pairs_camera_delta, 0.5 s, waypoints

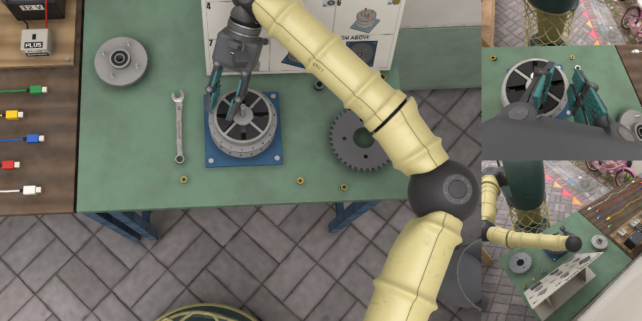R -35 -112 1050, -26 83 50, -93 -35 9, 34. Camera 1115, 0 -26 -97

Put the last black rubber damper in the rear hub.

position x=-14 y=-3 z=+2 rotation rx=+0.1 ry=+0.0 rz=+0.0 grip=-1
